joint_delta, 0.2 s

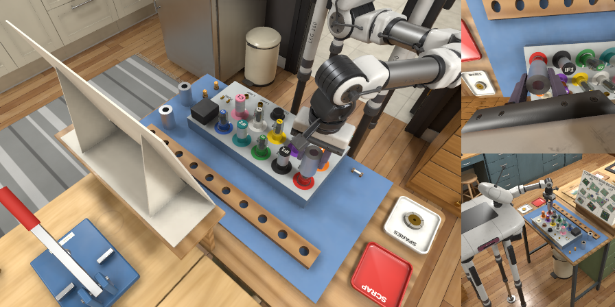R joints -72 103 79 99 75 98 141, 707 176 1020, 0 0 -100, 17 -99 0, 39. Torso joints 612. Base. Camera 1123 299 1572, -45 -39 -80, -66 75 0

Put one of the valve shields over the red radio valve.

R496478523518524478494490 B500500500
